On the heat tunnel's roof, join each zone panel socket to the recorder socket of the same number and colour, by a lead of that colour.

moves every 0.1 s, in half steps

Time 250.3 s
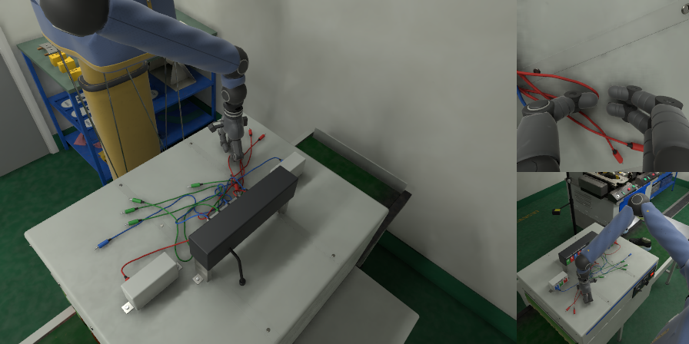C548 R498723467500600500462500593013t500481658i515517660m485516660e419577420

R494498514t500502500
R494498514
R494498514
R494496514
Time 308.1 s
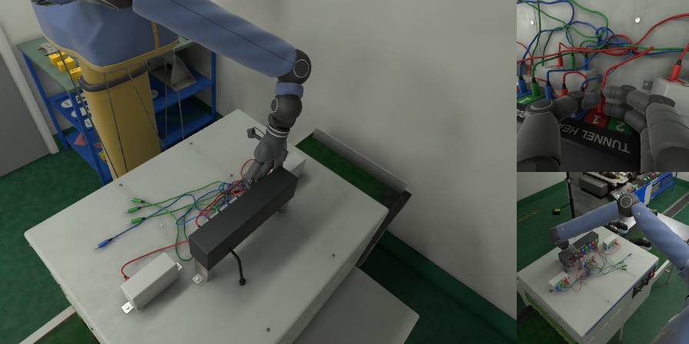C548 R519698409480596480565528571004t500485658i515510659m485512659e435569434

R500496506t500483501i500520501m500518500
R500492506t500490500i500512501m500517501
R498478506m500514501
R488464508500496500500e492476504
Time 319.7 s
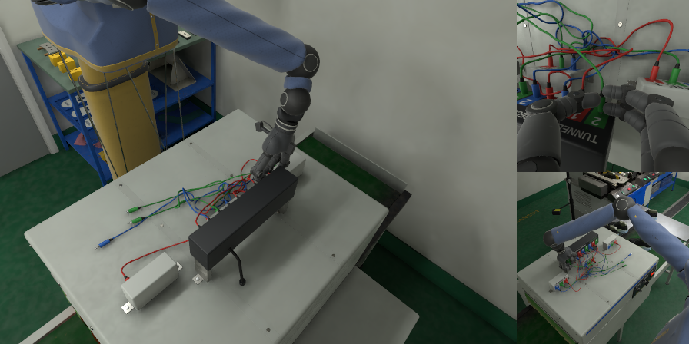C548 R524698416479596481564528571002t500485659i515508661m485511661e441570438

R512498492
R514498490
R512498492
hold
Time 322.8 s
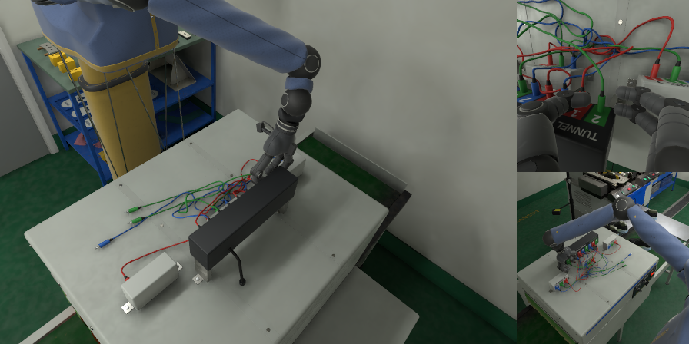C548 R525698416479596481564528571036t500470659i515529660m485529660e441571438

R496476506
R484462504500504500500
R452456499502516498500e459472477
R420464494504530494500e429468456
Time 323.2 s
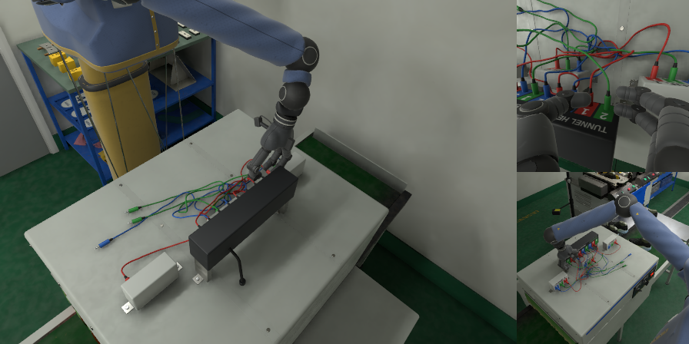C548 R521691416479596482568527568036t500470659i515529660m485529660e436566436

R398484487506544492500e406488434
R390502483508554492500e392514421
R390512483508562490500e380530415
R394518485506568488500e372536419
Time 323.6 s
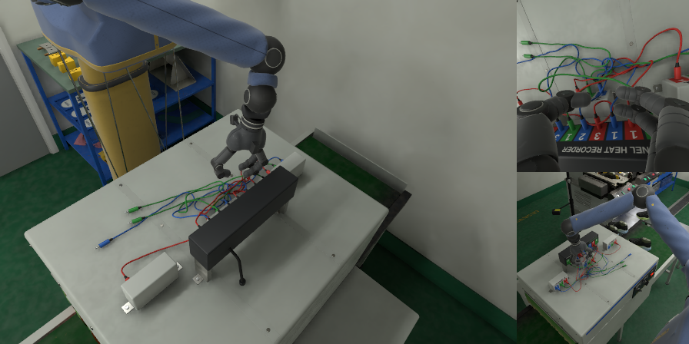C548 R502690413481598492587520545036t500470659i515529660m485529660e412565420

R396518487504570486500e364538426
R398516487502572486500e358544432
R398514487502572486500e356542444
R398516487500572486500e353540454
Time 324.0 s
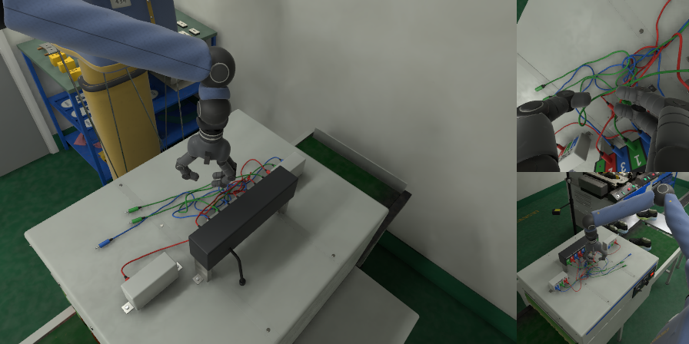C548 R480694409490599501599510497036t500470659i515529660m485529660e382572406

R396516487496572486500
R392518487494574486500
R390520487494572488500
R390520487492568490500e364538492
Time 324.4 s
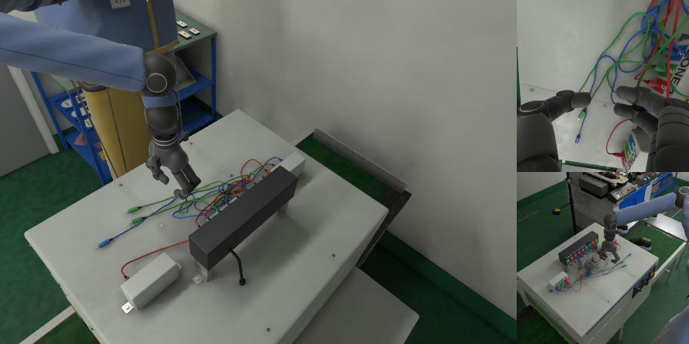C548 R458699406501600500584499446036t500470659i515529660m485529660e350580400

R394522489492560492500e378534499
R400526491492552494500e392532505
R416530490494538496500
R436534494496522498500
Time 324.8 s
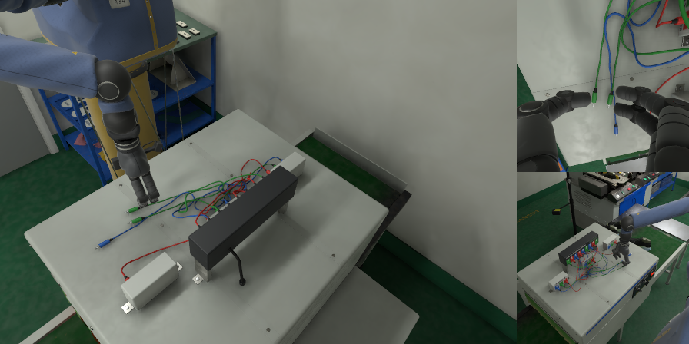C548 R434705402506600492553490416036t500470659i515529660m485529660e327587401

R460532497498510500500
R482526500
R496516502
R500506504
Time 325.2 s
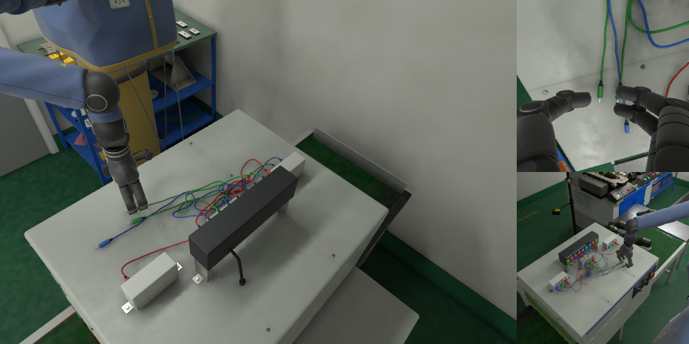C548 R429711401506599491549490413036t500470659i515529660m485529660e322591401

R500500504
hold
hold
hold
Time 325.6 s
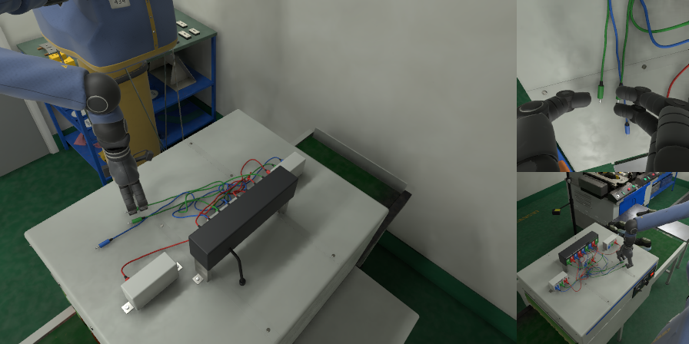C548 R429712401506599491549490414036t500470659i515529660m485529660e322591401

hold
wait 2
R502496504
hold
hold
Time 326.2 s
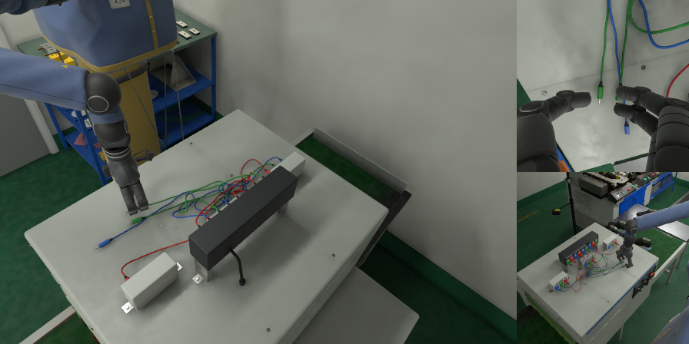C548 R429712401506599491549490414036t500470659i515529660m485529660e323591401

R502508506496500498500t500501500i500499500m500498500
R504520506494502498500t500505500i500495500m500495500
R504530506494502498500
R506532504494502498500i500495500m500495500e508512496
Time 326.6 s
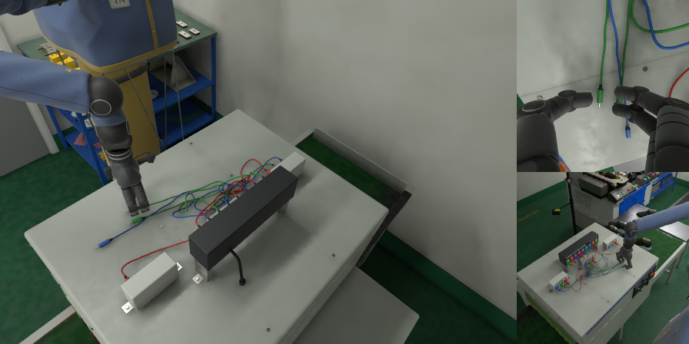C548 R430715401506599489548487413030t500473659i515526660m485526660e324593401

R502530504t500503500i500495500m500495500
R502522504i500495500m500495500
R500514504498500498500t500503499i500495500m500495500
R498508504t500503499i500495500m500495500
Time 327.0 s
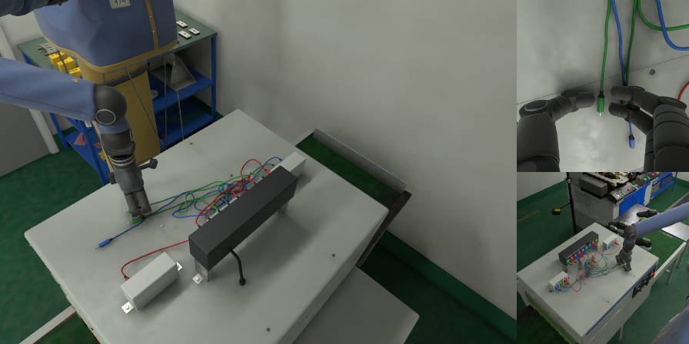C548 R430721401507599486548485413020t500477659i515520660m485519660e326594400

Rt500504500i500495500m500495500
Ri500495500m500495500
Rt500504500i500495500m500495500
Rt500504500i500495500m500495500
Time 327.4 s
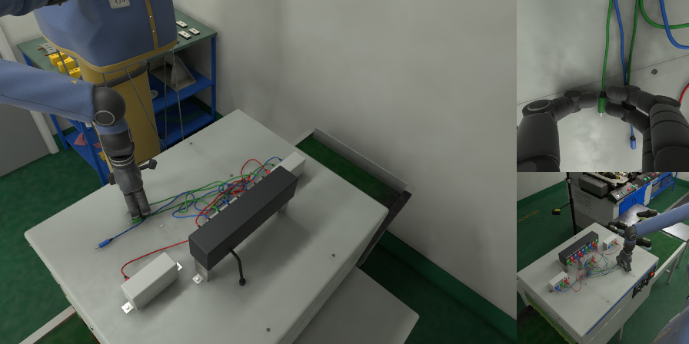C548 R430722401508599486548484414010t500481659i515514660m485514660e325595400

Rt500504500i500495500m500495500
Rt500504500i500495500m500495500
Rt500500499i500501500m500499500
Rt500503498i500499499m500498498
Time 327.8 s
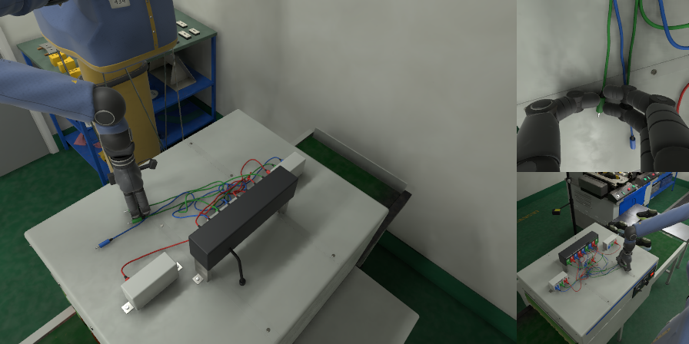C548 R430722401508599486548484414004t500484659i515510660m485510661e325595400

Rt500505497i500497498m500496497
Rm500495498
Rt500506498i500496499
R502494504t500506497i500496498m500494497
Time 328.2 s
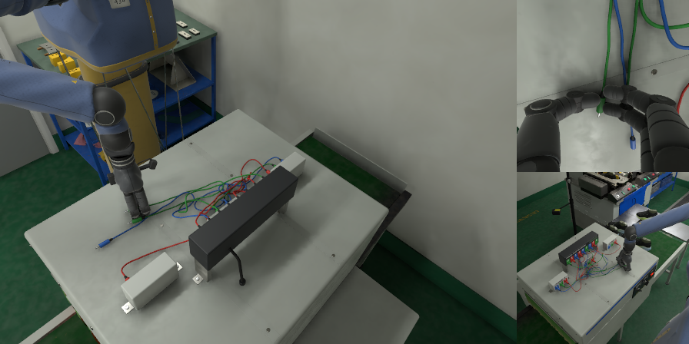C548 R430722401508599486548484414003t500484659i515510660m485511661e325595400

R504480502
R508462498500496500500t500507496i500495497m500493496
R514440492500476500500e488476506
R522426487498452498500e476474509
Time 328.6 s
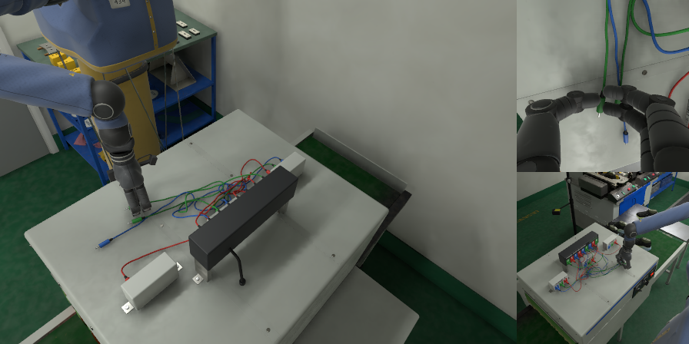C548 R431717401508599486550484415003t500485659i515509660m485511661e324592401

R530426481498430496500t500508495i500494497m500492496e472474511
R533440477498418496500
R535450473498414496500
R537458471498416496500t500510494i500493496m500491495e494492502
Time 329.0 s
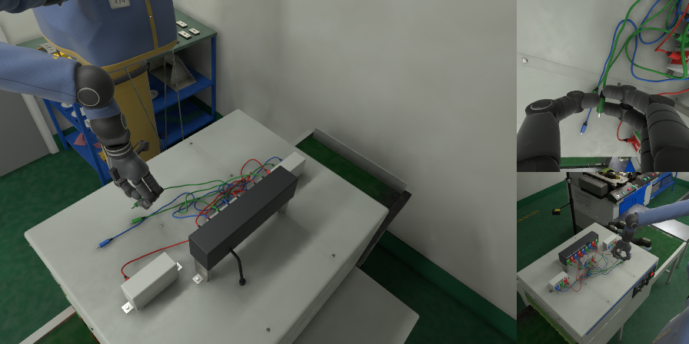C548 R439702395518598493589481458003t500485659i515509660m485510661e320587402

R537466471500414496500e508488500
R541466471502412494500e522482499
R543468471502412494500t500511493i500492495m500490494
R545470467502412494500
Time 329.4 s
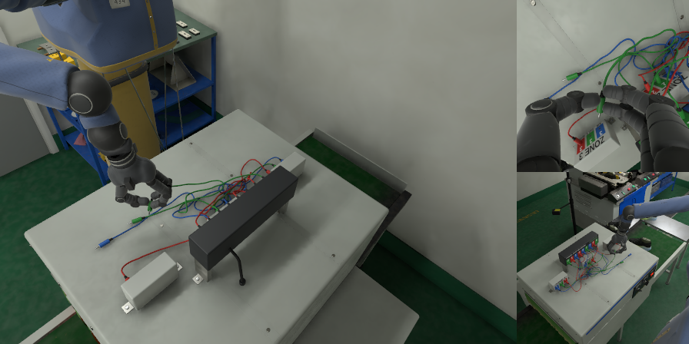C548 R447696388522597506596478518003t500485659i515509660m485511661e325583402

R551474463502414496500e582472494
R557478456502416496500t500512493i500491495m500489494
R563490450500436498500t500513492i500490494m500488494e612498491
R565506446500458498500e610518491
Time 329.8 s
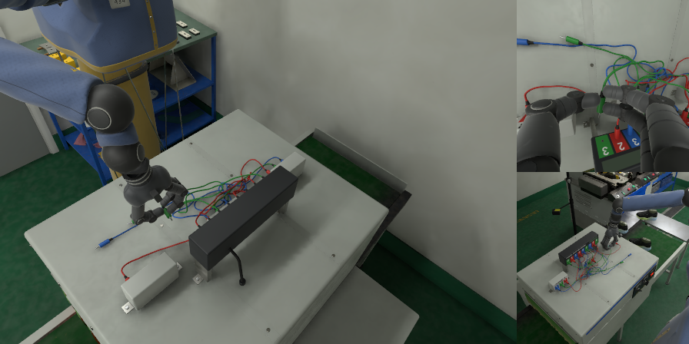C548 R457692380518597519573474563003t500485659i515509660m485511661e344579401

R555520453500480500500t500514491i500489494m500487493e594524494
R541522463
R527516475t500515490i500488493m500486492
R516508486
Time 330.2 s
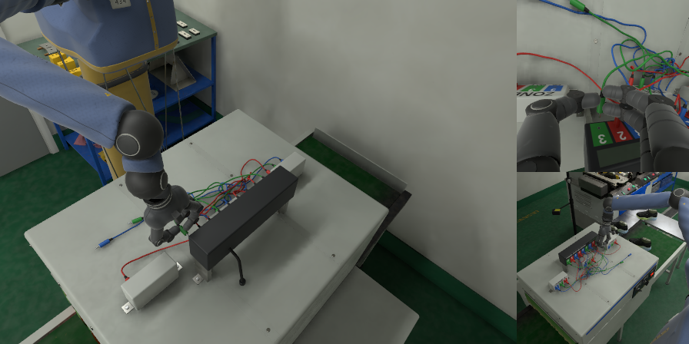C548 R468697370515596522564474572002t500485659i515508660m485510661e359582400

R510500494t500516490
hold
Rt500517489i500487492m500485491
hold
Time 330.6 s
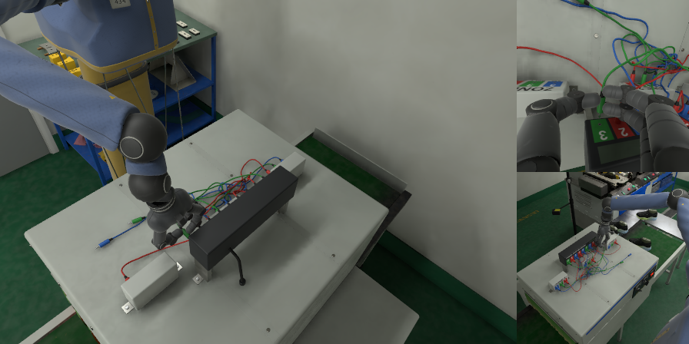C548 R470697369515597521564474572002t500485659i515508660m485510661e361582400

Rt500518488i500486491m500484490
hold
hold
R500496504t500519487i500485490m500483490
hold
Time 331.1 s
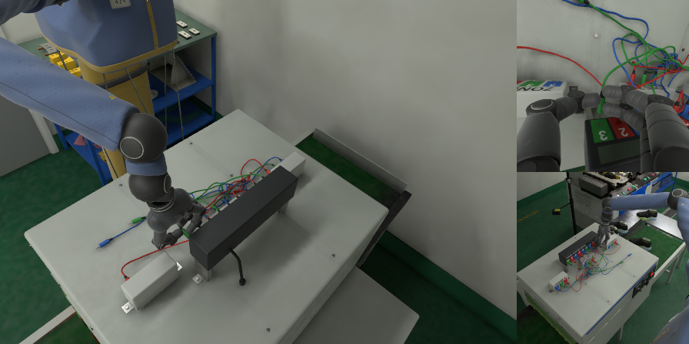C548 R470697369516597521564474572002t500485659i515508660m485511661e361583400

R498496504500498500500t500520486m500482489
hold
hold
hold
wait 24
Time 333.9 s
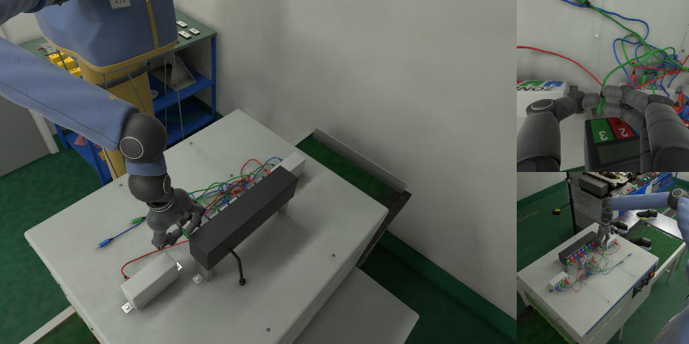C548 R470697369515597521564474573002t500485659i515508660m485511661e361582400

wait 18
R504496502
R508498500498502498500
R510498498
R508498498498504498500
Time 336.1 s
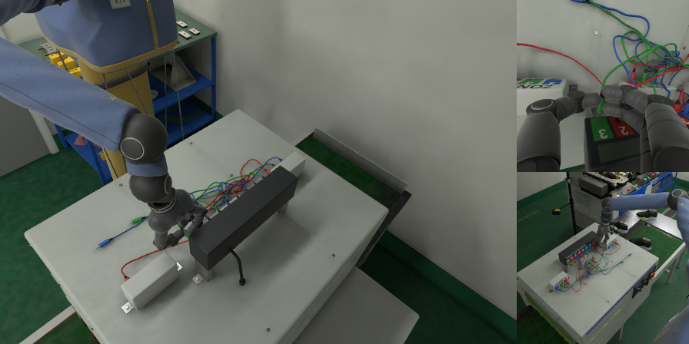C548 R471698368516597520564474572002t500485659i515508660m485511661e361583400

R510496498498502498500
R508496498
R508494496
R508496496
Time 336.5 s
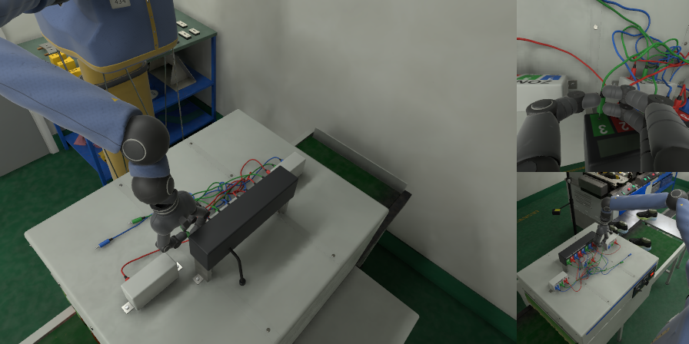C548 R473698366517597519565474572002t500485659i515508660m485511661e362583400

R508496496
R508496498
R510496496
R512496494
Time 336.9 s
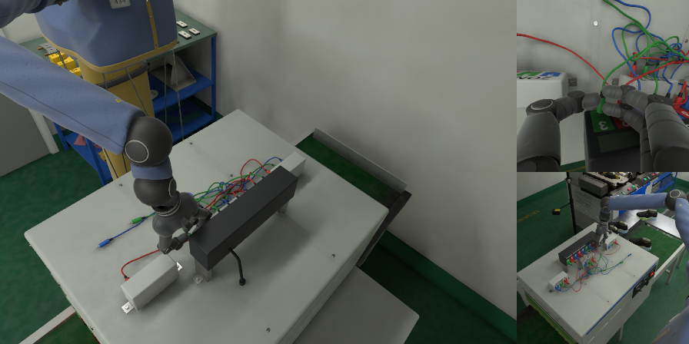C548 R474697365517597519565474572002t500485659i515508660m485510661e365584400

R510498494
R512496492
R514496490
R516496490
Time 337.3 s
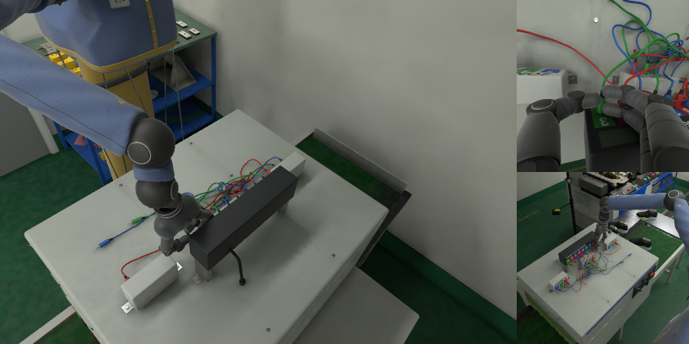C548 R475697364517597519565474572002t500485659i515508660m485510661e367584401

R514496492
hold
hold
R510498494
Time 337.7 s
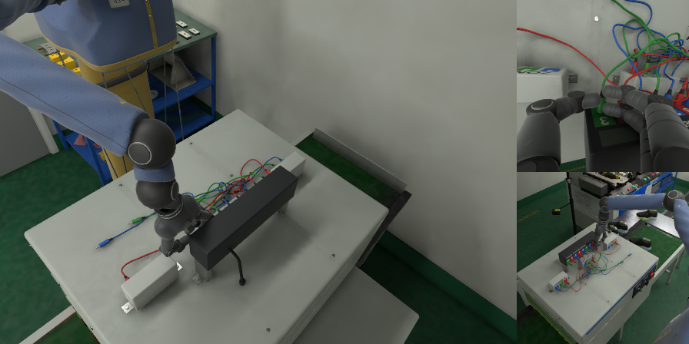C548 R476697364517597519564474572002t500485659i515508660m485511661e368584401

R508498498
R506496500
R504496502
hold
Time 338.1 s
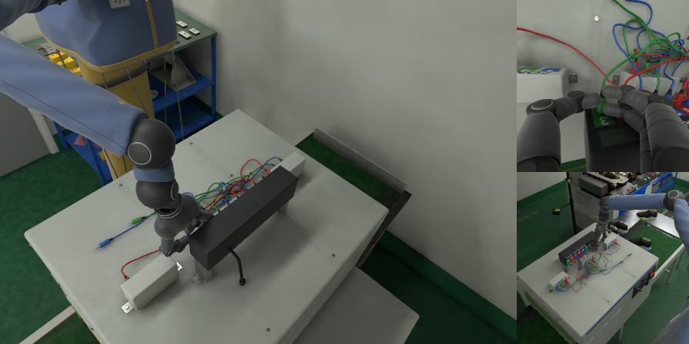C548 R476697364517597519564474572002t500485659i515508660m485511661e367584400

R504496502
hold
hold
R502498504t500519487m500483490
R500498506t500508494i500497495m500494495
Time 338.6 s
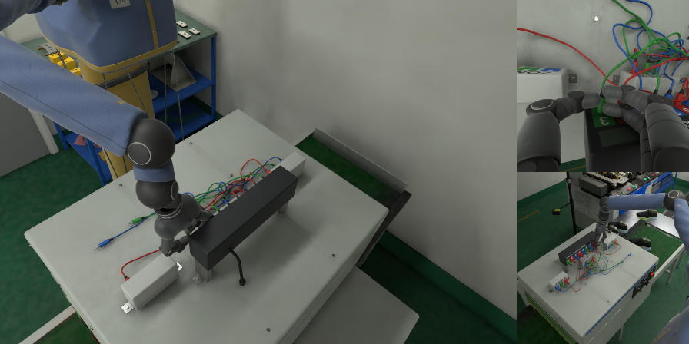C548 R475697364518597519564474572002t500485659i515508660m485511661e366584400

Rt500493499i500513499m500510499
R500496506t500485500i500518500m500518500
Rt500483501i500520501m500518500
R498492506t500489501i500512501m500516500
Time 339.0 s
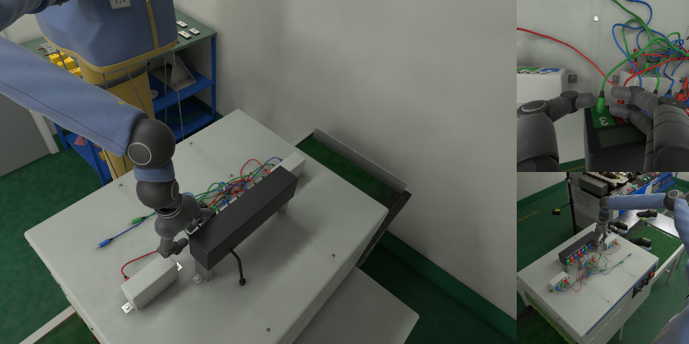C548 R476698364517597519564474572022t500476659i515521660m485521660e366584400

R496478506t500497500i500505500m500510499e506488504
R492462510500504500500m500503500
R479446525498524502500m500498501
R461444541496548504500m500496501
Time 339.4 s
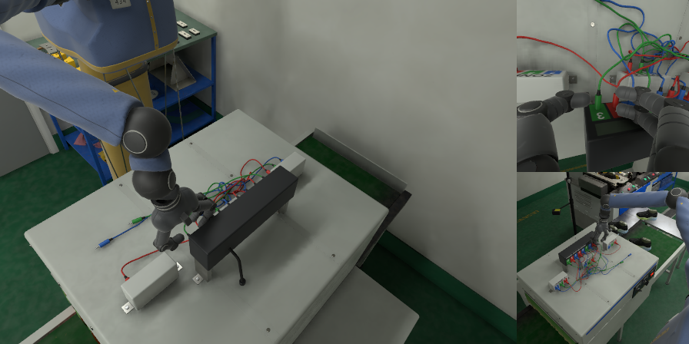C548 R474691366518597518570475567038t500470659i515528660m485532660e360580401

R447464549496566504500
R439496552498576506500m500498500
R441518548500582506500
R447524541500584506500
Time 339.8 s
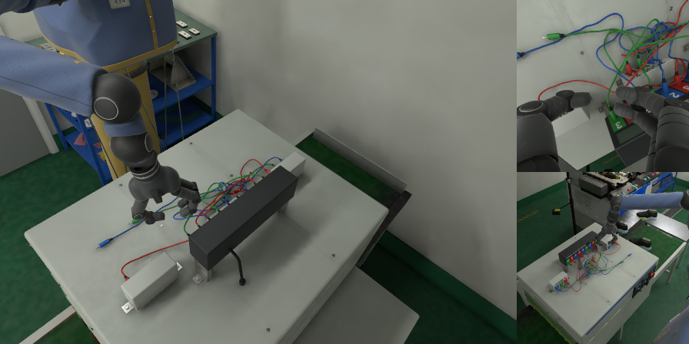C548 R462689375521598505595479523036t500470659i515528660m485529660e340584400

R447526539500586508500
R447526539500586508500e466522499
R443528540502590508500e474520499
R439532540504590508500e478520499
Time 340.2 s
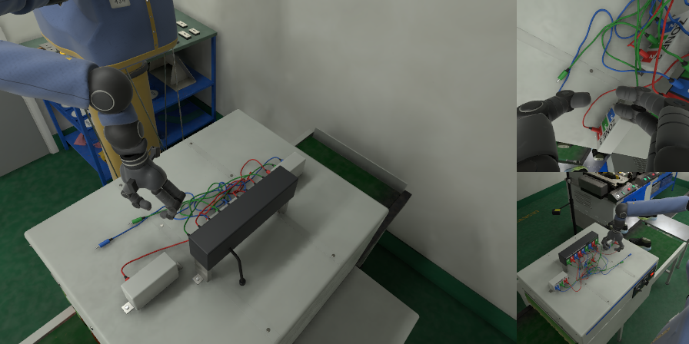C548 R450695382515599493591484462036t500470659i515528660m485529660e332589400

R437538540504588506500e480520501
R435544540504584506500
R443548536504564504500
R459546525504536502500
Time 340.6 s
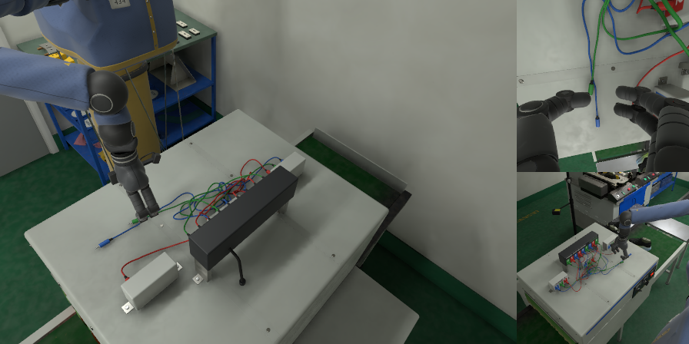C548 R437704390506599490556488418036t500470659i515528660m485529660e326594400

R476538517502516502500
R490526510
R498514506
R500506504
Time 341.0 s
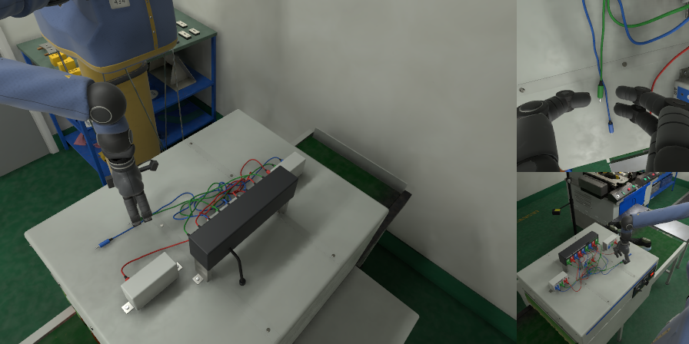C548 R434711392505599491550490414036t500470659i515528660m485529660e325597400

hold
hold
R502508504t500501500i500498500m500498500
R504522504t500505500i500495500m500495500e508506498
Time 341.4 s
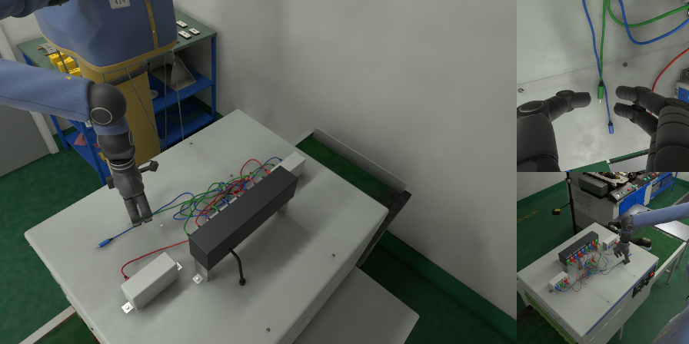C548 R434712392505599491550490414036t500470659i515528660m485529660e326598400

R506530504m500495500
R506532504i500495500m500495500
R502530506t500503500i500495500m500495500
R500522506500498498500i500495500m500495500
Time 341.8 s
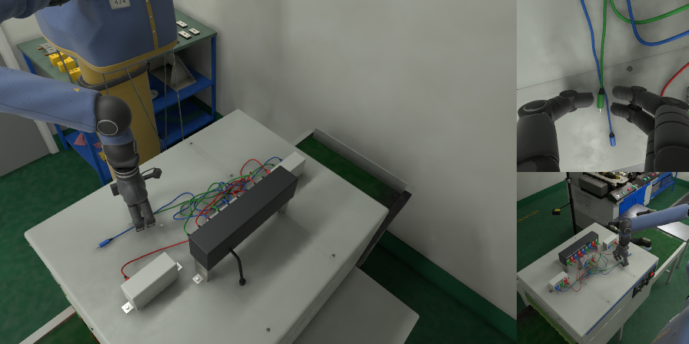C548 R435720392504600491550490414025t500475659i515522660m485522660e328600399

R500512504t500503500i500495500m500495500
R498506504t500504500i500495500m500495500
R500502504t500504500i500495500m500495500
Rt500504500i500495500m500495500
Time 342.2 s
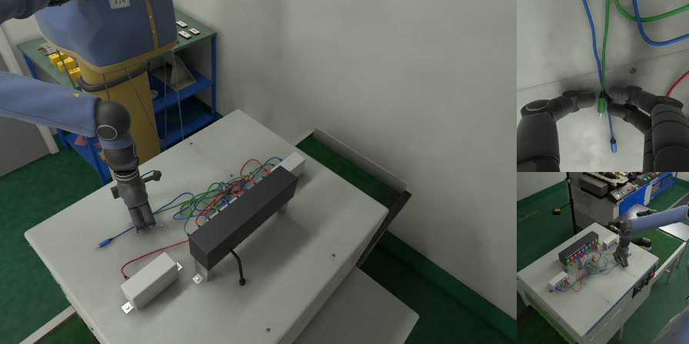C548 R435722392506599491551490414015t500479659i515516660m485517660e328601399

Rt500504500i500495500m500495500
Rt500504500i500495500m500495500
Rt500504500i500495500m500495500
Rt500500499i500495500m500499499
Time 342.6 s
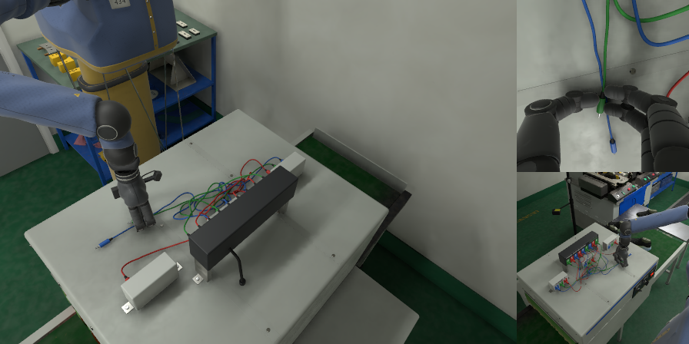C548 R435722392506599491551490414006t500483659i515511660m485512661e328601399

Rt500499499i500495500m500500499
Rt500504497i500498498m500496498
Rt500505498
hold
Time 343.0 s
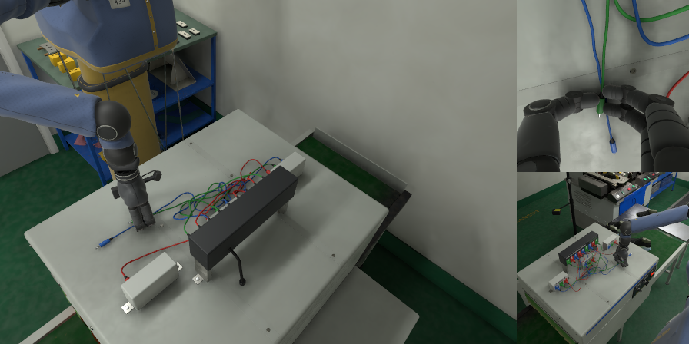C548 R435722392506599491551490414004t500483658i515509660m485511660e328601399

hold
Rm500497499
Rt500502499i500501500m500499499
Rt500499500i500505501m500504500
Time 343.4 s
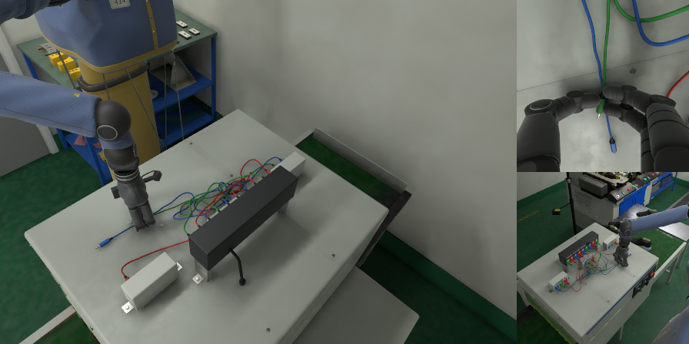C548 R435722392506599491551490414004t500484658i515510659m485511660e328601399

Rt500497500i500508501m500507500
Rt500496500i500507500
hold
Rt500499500i500502500
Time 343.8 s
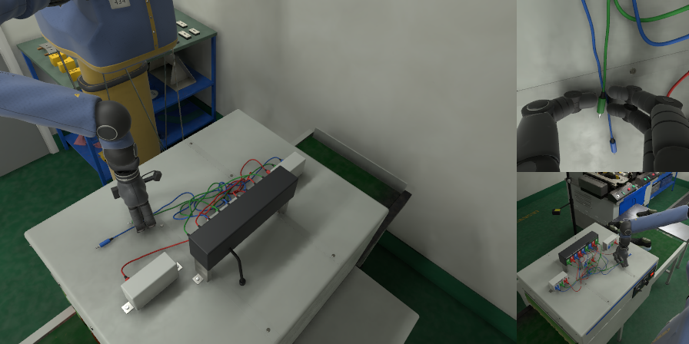C548 R435722392506599491551490414013t500481658i515517660m485517660e328601399

hold
hold
R498496504
hold
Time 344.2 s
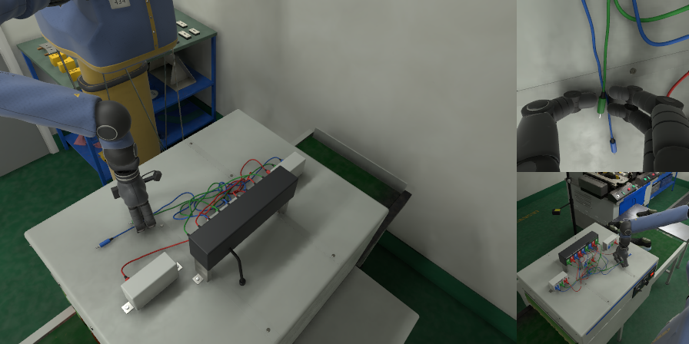C548 R435722392506599491551490414015t500481658i515518660m485518660e328601399

R498496504498500502500
hold
hold
R500496504500506500500t500505500i500496500m500496500
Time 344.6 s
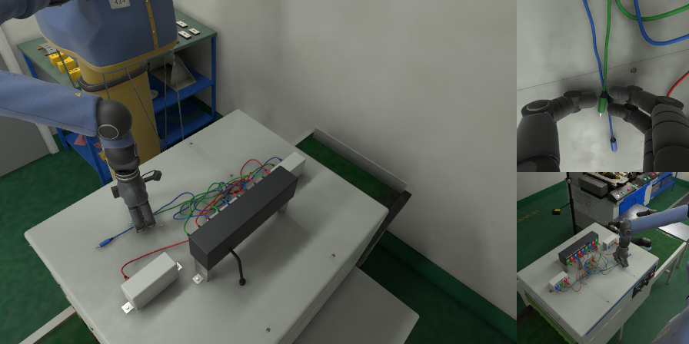C548 R434722392505599490551489414015t500481658i515518660m485518660e328601399

R500494504500510500500i500495500m500495500
R502494502500510500500t500505500i500495500m500495500
R502496502500508500500t500504500i500495500m500495500
Ri500495500m500495500
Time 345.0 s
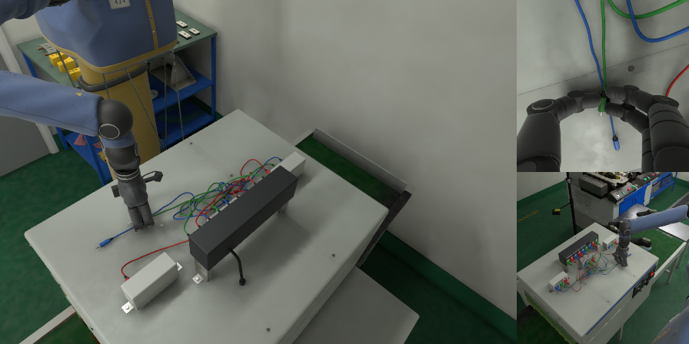C548 R435722392504599490545490412005t500485659i515513660m485513660e329601399

Rt500498500i500495500m500500499
Rt500503498i500498499m500496498
Rt500511493i500493495m500491495
Rt500518488i500488491m500486492
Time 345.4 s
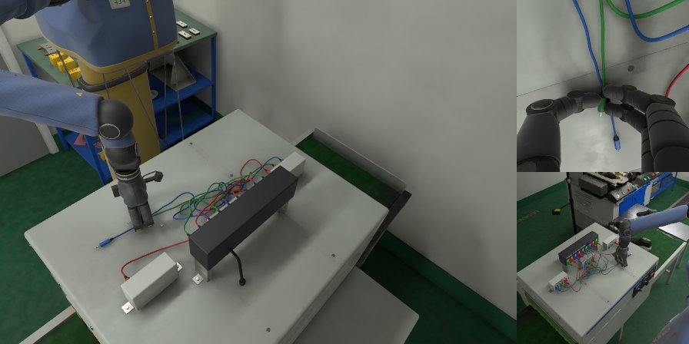C548 R435722392504599490544490411004t500485659i515510660m485512660e329601399

Rt500520486i500486490m500484490
Ri500485490m500482490
Rt500520486
R500494504
